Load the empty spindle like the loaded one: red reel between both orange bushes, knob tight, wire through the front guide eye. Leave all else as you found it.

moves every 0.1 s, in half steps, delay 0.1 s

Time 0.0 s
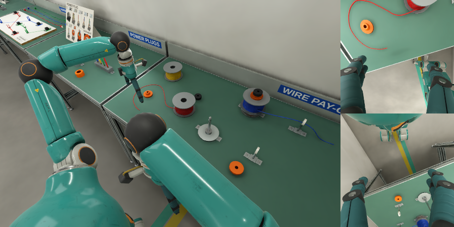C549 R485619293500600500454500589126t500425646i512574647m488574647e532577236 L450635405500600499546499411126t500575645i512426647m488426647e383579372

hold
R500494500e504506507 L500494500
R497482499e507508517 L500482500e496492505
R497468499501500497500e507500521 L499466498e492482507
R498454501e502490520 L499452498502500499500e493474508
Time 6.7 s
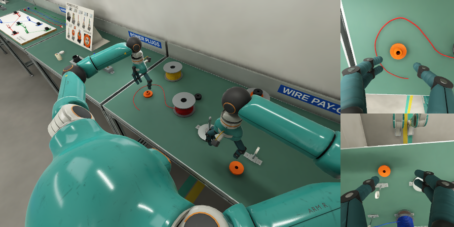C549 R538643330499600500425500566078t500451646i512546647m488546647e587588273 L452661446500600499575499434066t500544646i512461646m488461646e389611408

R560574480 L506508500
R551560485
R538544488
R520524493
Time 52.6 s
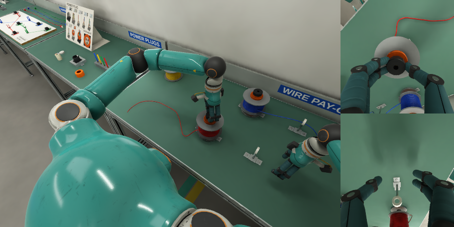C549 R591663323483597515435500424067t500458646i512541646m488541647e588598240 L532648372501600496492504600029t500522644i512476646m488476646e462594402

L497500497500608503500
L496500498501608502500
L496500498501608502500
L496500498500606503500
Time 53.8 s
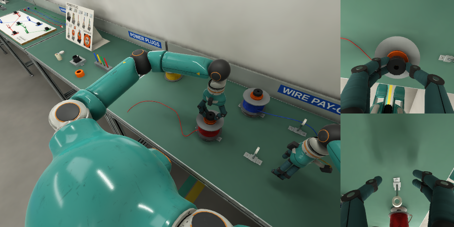C549 R591663323483597515435500424067t500458646i512541646m488541647e588598240 L533648371498600502576503435029t500523645i512477646m488477646e465595400

L494500505501606502500
L494500505501606502500
L494500505501606502500
L495500507501606502500
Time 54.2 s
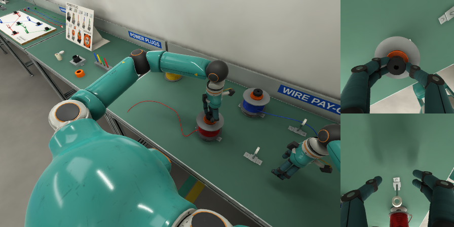C549 R591663323483597515435500424067t500458646i512541646m488541647e588598240 L533648371500600503508503400029t500523644i512477646m488477646e464595401

L495500507501608502500
L495500507501606502500
L498500507501606502500
L498500507501606502500
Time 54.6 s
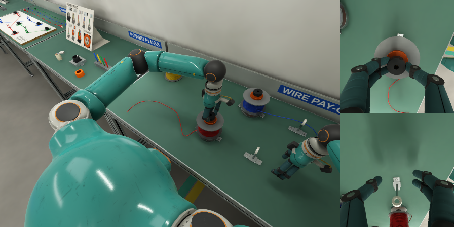C549 R591663323483597515435500424067t500458646i512541646m488541647e588598240 L532648371503600502435503424029t500523644i512477646m488477646e463595402

L498500507501606502500
L500500506501604502500
L500500506500594500500
L498500504500580500500
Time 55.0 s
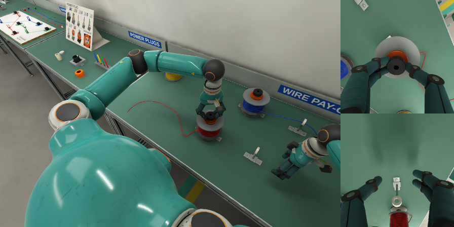C549 R591663323483597515435500424067t500458646i512541646m488541647e588598240 L532649372503600500400503491029t500523644i512477646m488477646e462596402

L500500503502548499500
L500500503500518500500
hold
hold
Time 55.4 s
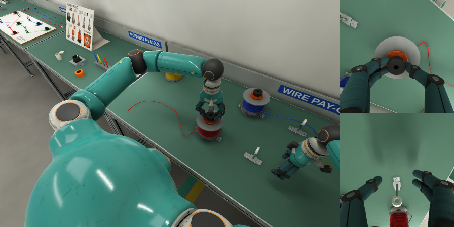C549 R591663323483597515435500424067t500458646i512541646m488541647e588598240 L532649372504600499402504521029t500523644i512477646m488476646e461596403

L500498503t500475489i500520493m500519493
Lt500491497i500507498m500507498
Lt500501500i500499500m500499500
L500498503502494499500t500502500i500498500m500498500
L501498502502466499500t500503500i500498500m500498500
L500498500500434500500t500504500i500497500m500497500
L500500500500412500500t500505500i500496500m500496500
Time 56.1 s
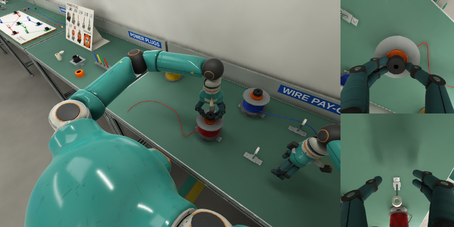C549 R591663323483597515435500424067t500458646i512541646m488541647e588598240 L532648372504600500401504511035t500526645i512473646m488474646e461596403

L500500500500400500500i500496500
L500500500500396497500i500498500
L500500500500394497500t500501501
L500500500500394500500
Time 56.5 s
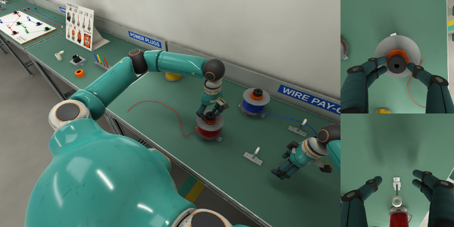C549 R591663323483597515435500424067t500458646i512541646m488541647e588598240 L532648372503600502417504444044t500531645i512470647m488470646e462595402

L502500499500394500500
L502500499500392497500
L500500500500392497500
L500500500500394500500e503492497
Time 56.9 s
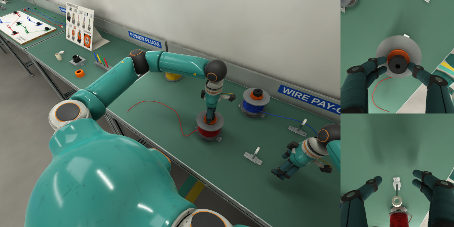C549 R591663323483597515435500424067t500458646i512541646m488541647e588598240 L532648372501600504481504402045t500531646i512470647m488470646e464595401

L500500500500394500500
L502500499499394498500
L500500500500394497500
L500500500502394499500
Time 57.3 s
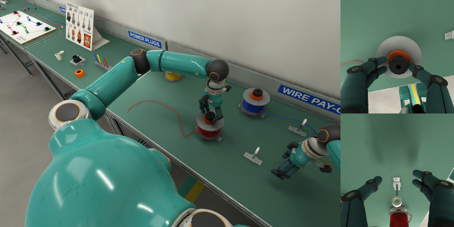C549 R591663323483597515435500424067t500458646i512541646m488541647e588598240 L532648372498600503556504417045t500531646i512470647m488470646e465594400

L500500500500394500500
L500500500499394498500
L501500502499392498500
L501500502500392500500
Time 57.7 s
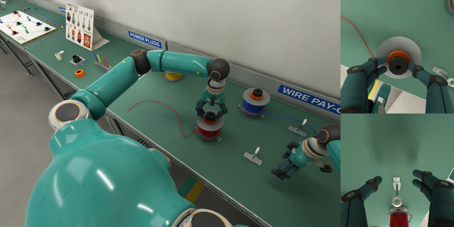C549 R591663323483597515435500424067t500458646i512541646m488541647e588598240 L532648372496600500598504481045t500531646i512470647m488470646e465595400

L500500500500394500500
L500500500502394499500
L498500501502394499500
L498500501500394500500
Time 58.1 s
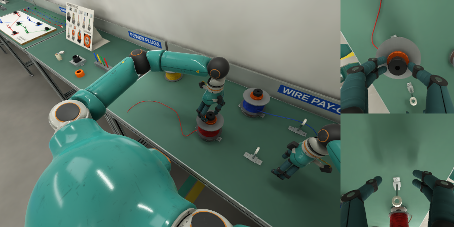C549 R591663323483597515435500424067t500458646i512541646m488541647e588598240 L532648372497600498583504556045t500531646i512470647m488470646e464595401

L500500500499394498500
L500500500500392497500
L500500500502392499500
L498500501500394500500
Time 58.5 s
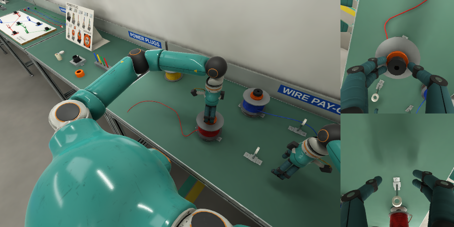C549 R591663323483597515435500424067t500458646i512541646m488541647e588598240 L532648372500600496519504598045t500531646i512470647m488470646e463595402

L500500500499396498500
L499500498499404498500
L499500498500420500500
L500500500500452500500
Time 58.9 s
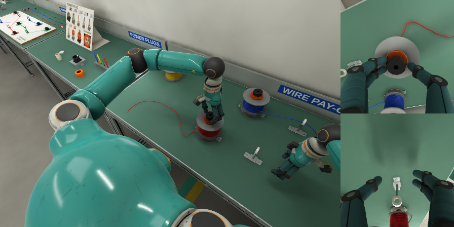C549 R591663323483597515435500424067t500458646i512541646m488541647e588598240 L532648372502600497446504584045t500531646i512470647m488470646e461595403

L500500500500482500500
hold
hold
Lt500495500i500504500m500503500
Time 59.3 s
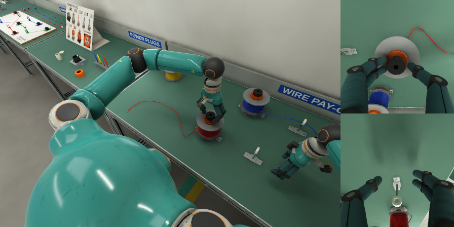C549 R591663323483597515435500424067t500458646i512541646m488541647e588598240 L532648372503600497429504571045t500531646i512470647m488470646e461594403

L500502500i500510500m500510500
Lt500494500i500505500m500506500
Lt500494500i500505500m500499500
Lt500494498i500505499m500504499
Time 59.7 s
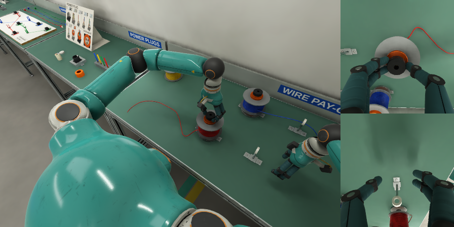C549 R591663323483597515435500424067t500458646i512541646m488541647e588598240 L532648372503600497430504571034t500526646i512475647m488474647e461594403

Lt500482493i500515495m500516495
Lt500476490i500521493m500522494
L500500500500506500500t500478491m500520494
L500500500500534500500t500477491m500520494
L500500500500564500500
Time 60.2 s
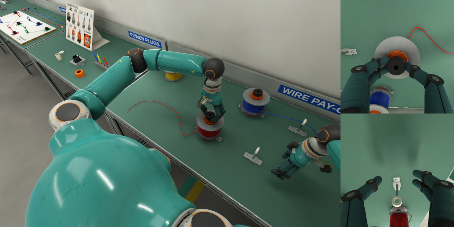C549 R591663323483597515435500424067t500458646i512541646m488541647e588598240 L532648372503600497431504572030t500523645i512476646m488475646e461595403

L500500500501588502500
L500500500501600502500
L500500500500606503500t500474488i500522492m500522492
L499500498498608501500t500471486i500525491m500525491
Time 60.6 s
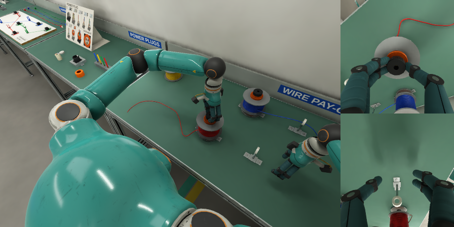C549 R591663323483597515435500424067t500458646i512541646m488541647e588598240 L532649372501600497482504598030t500523645i512477646m488476646e462595402

L499500498500608500500t500468484i500527490m500527490
L497500500501606502500
L497500500501606502500
L496500498501608502500i500525490m500526490
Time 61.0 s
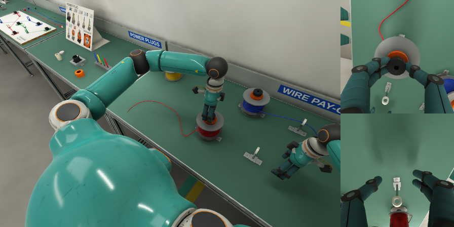C549 R591663323483597515435500424067t500458646i512541646m488541647e588598240 L533649372498600497557504582029t500523645i512478646m488476646e464595401

L496500498501608502500
L494500500500608503500t500469485m500524491
L494500500500606503500
L496500501501606502500
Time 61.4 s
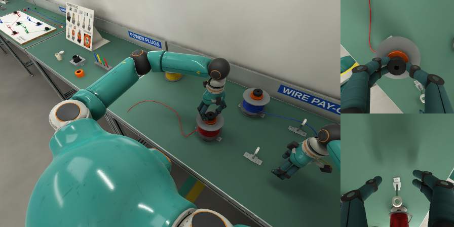C549 R591663323483597515435500424067t500458646i512541646m488541647e588598240 L533649372497600499598503517030t500524645i512478646m488477646e465595400

L496500501501608502500
L494500502501608502500
L494500502501606502500
L494500502500606503500i500523491
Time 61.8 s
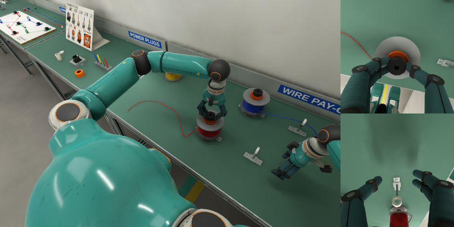C549 R591663323483597515435500424067t500458646i512541646m488541647e588598240 L533649372498600502581503442030t500524645i512478646m488477646e465595400

L494500502500608503500
L495500504501608502500
L494500505501606502500
L494500505501606502500
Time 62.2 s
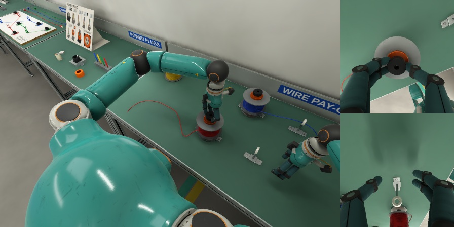C549 R591663323483597515435500424067t500458646i512541646m488541647e588598240 L533649371500600503516503401030t500524645i512478646m488477646e465595401

L495500504501606502500
L497500505501606502500
L497500505501606502500
L497500505501608502500
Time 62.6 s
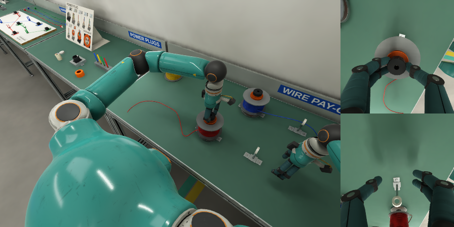C549 R591663323483597515435500424067t500458646i512541646m488541647e588598240 L532649371502600502442503419030t500524645i512478646m488477646e463596401

L497500505500608500500
L497500505500604500500
L498500504501594502500
L498500504501580502500i500525490
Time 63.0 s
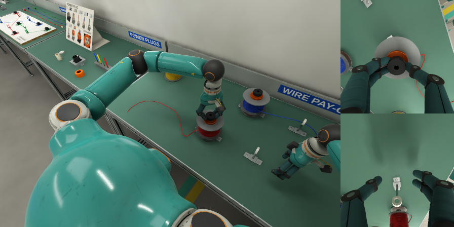C549 R591663323483597515435500424067t500458646i512541646m488541647e588598240 L532649371504600500401504484030t500524645i512477646m488477646e462596402

L498500504500550500500
hold
hold
hold
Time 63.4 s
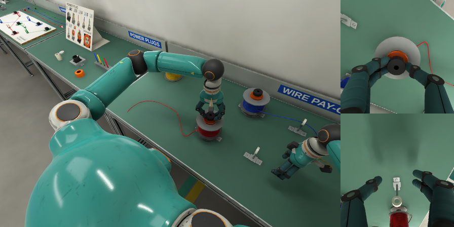C549 R591663323483597515435500424067t500458646i512541646m488541647e588598240 L532649372504600499403504522030t500524645i512477646m488476646e461596403

L500498503t500484494i500513496m500513496
Lt500499500i500501500m500501500
Lt500501500i500499500m500499500
L500498503502494499500t500502500i500498500m500498500
L500500503502466499500t500503500i500497500m500497500
L498500501500436500500t500505500i500495500m500496500
L500500500500412500500i500495499
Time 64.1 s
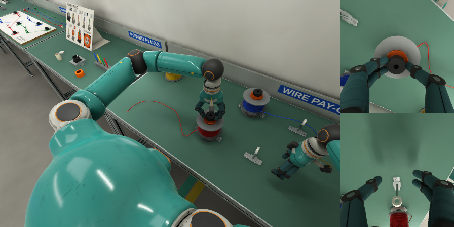C549 R591663323483597515435500424067t500458646i512541646m488541647e588598240 L532649372504600500401504512036t500527645i512473647m488473646e461596403

L502500499500400500500t500503500
L502500499502396499500i500499500
L500500500500396497500e503490497
L500498500500394497500
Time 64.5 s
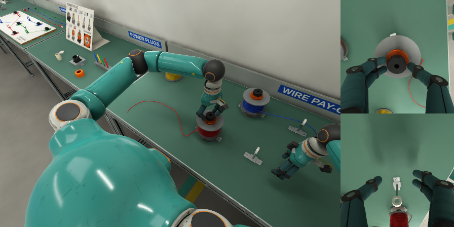C549 R591663323483597515435500424067t500458646i512541646m488541647e588598240 L532649372503600502416504446044t500531645i512469646m488470647e462596402

L500498500499394498500
L500502500499394498500
L500500500500394500500
L502500499500394500500
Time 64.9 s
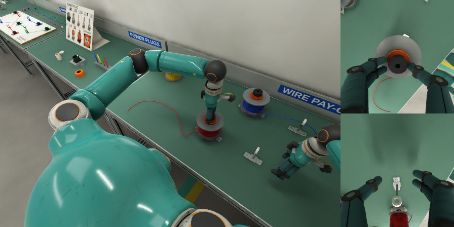C549 R591663323483597515435500424067t500458646i512541646m488541647e588598240 L532649372501600504479504402044t500531645i512469647m488470647e463595401

L502500499502394499500
L500500500502396499500
L500500500500398497500
L500500500499404498500
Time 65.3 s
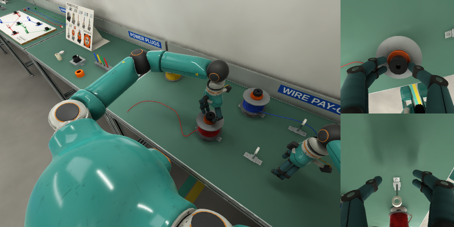C549 R591663323483597515435500424067t500458646i512541646m488541647e588598240 L532649372498600504553504415044t500531645i512469647m488470647e465595400

L500500500499420498500
L500500500500452500500
hold
hold
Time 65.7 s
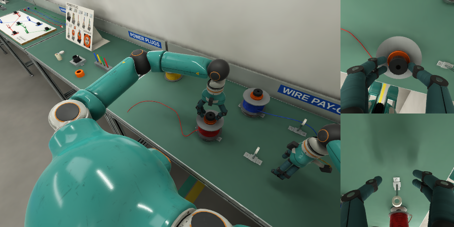C549 R591663323483597515435500424067t500458646i512541646m488541647e588598240 L532649372497600501590504457044t500531645i512469647m488470647e465595400

hold
Lt500492500i500508500m500508500
L500502500t500497500i500503500m500503500
Lt500487497i500509498m500509498
Lt500476490i500516494m500516494
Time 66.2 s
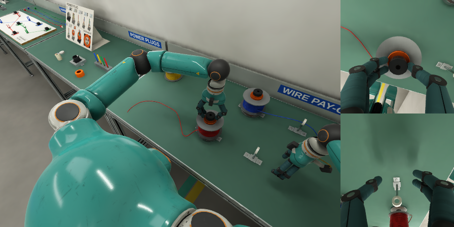C549 R591663323483597515435500424067t500458646i512541646m488541647e588598240 L532649372497600501590504458038t500529646i512474647m488474647e465595400

Lt500468485i500523491m500522491
Li500520493
Lt500467485i500523492m500523492
L497498503500504500500
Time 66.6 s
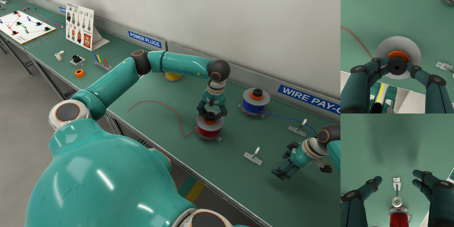C549 R591663323483597515435500424067t500458646i512541646m488541647e588598240 L533649372497600501590504457030t500525644i512478645m488478645e465595400

L497498503500532500500
L497500503501564502500
L497500503501588502500
L497500503501600502500
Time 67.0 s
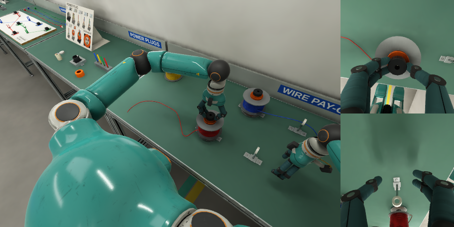C549 R591663323483597515435500424067t500458646i512541646m488541647e588598240 L533649372497600502578504438030t500525644i512478645m488479645e465595400

L495500504498606501500
L495500504498608501500
L495500504501608502500
L497500503501606502500
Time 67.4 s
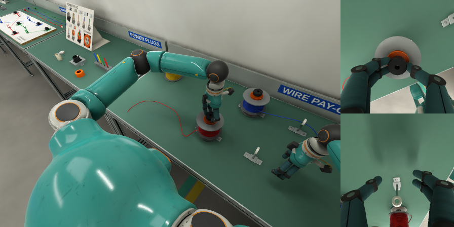C549 R591663323483597515435500424067t500458646i512541646m488541647e588598240 L533649372500600503515503401030t500525644i512478645m488479645e464595401

L497500503500606503500
L495500504500608503500
L495500504500608500500
L497500503500606500500
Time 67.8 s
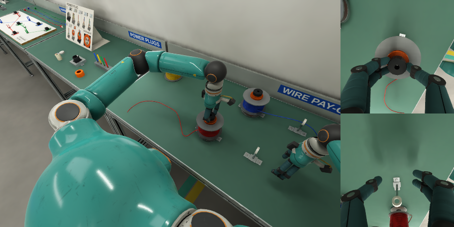C549 R591663323483597515435500424067t500458646i512541646m488541647e588598240 L532649372502600503441504419030t500525644i512477645m488478645e463595401

L498500504500606503500
L498500504500606503500
L498500501500598503500t500469486i500525490m500523491
L499500498500584500500
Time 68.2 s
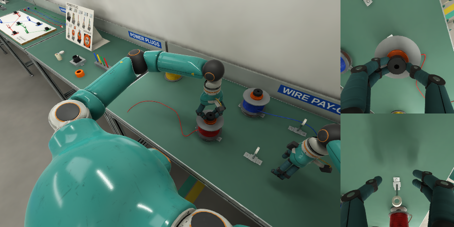C549 R591663323483597515435500424067t500458646i512541646m488541647e588598240 L532649372504600501402504483029t500524644i512476646m488479645e462596402

L500500494500552500500t500471487i500529489m500520492
hold
Li500531488m500517493
L498500489498504501500
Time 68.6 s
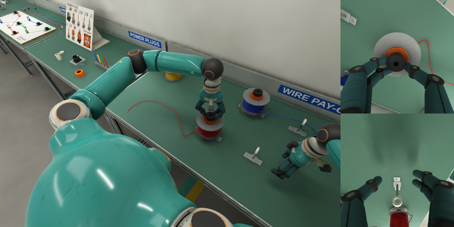C549 R591663323483597515435500424067t500458646i512541646m488541647e588598240 L532649374504600500402504520026t500522644i512474646m488483645e461596403

hold
Lt500477490i500526491m500513495
L498500486t500486496i500522495m500507499
Lt500505505i500501502m500489504
Lt500535506i500469504m500464506
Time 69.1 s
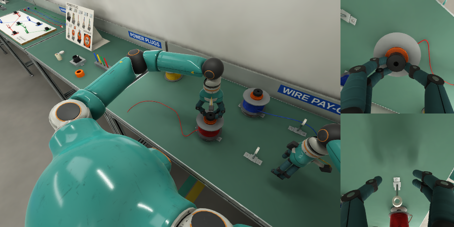C549 R591663323483597515435500424067t500458646i512541646m488541647e588598240 L532649374504600500402504520027t500522644i512473646m488482645e461596403

Lt500548502i500464503m500449502
Lt500542497i500462498m500459498
Lt500521495i500476495m500475494
Lt500509496
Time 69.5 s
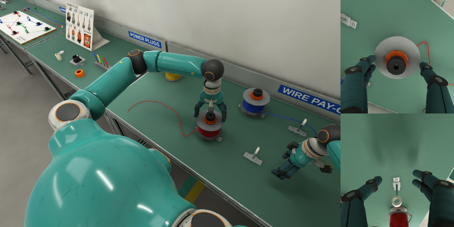C549 R591663323483597515435500424067t500458646i512541646m488541647e588598240 L532649372504600499403504522111t500566649i512439651m488437650e461596402

Lt500505498m500495498
L500500500
Rt500502500i500498500m500498500 Lt500499500i500501500m500502500
Rt500510500i500490500m500490500 L497484503500490500500t500487500i500510500m500511500
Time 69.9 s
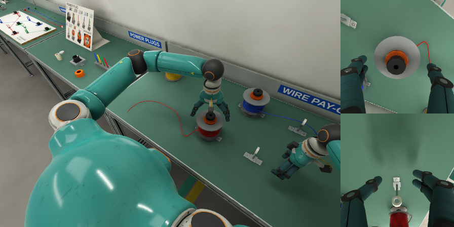C549 R591663323483597515435500424067t500458646i512541646m488541647e588598240 L532649372504600499403504522126t500576645i512427647m488426646e461596403

Rt500512500i500488500m500488500 L494462502500476500500i500511500m500512500
Rt500512500i500488500m500488500 L488454508499468498500t500490499i500510499m500511499
Rt500512500i500488500m500488500 L481460511499464498500t500493500i500510500m500511500
Rt500511500i500489500m500489500 L472474516500464500500t500494500i500511500m500512500
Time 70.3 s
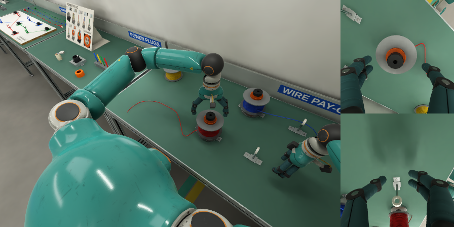C549 R591663323483597515435500424045t500469646i512531646m488530647e588598240 L531643373504600499400504508107t500563646i512438647m488439647e460593403

Rt500507498i500495499m500495499 L465484520500464500500t500495500i500511500m500512500
Rt500501500i500499500m500499500 L459498525498464501500t500494500i500511500m500512498
Rt500505499i500497499m500496499 L451510529498462501500t500493499i500511495m500512492
Rt500516494i500488496m500487496 L448518532498462501500t500492500i500511491m500513487
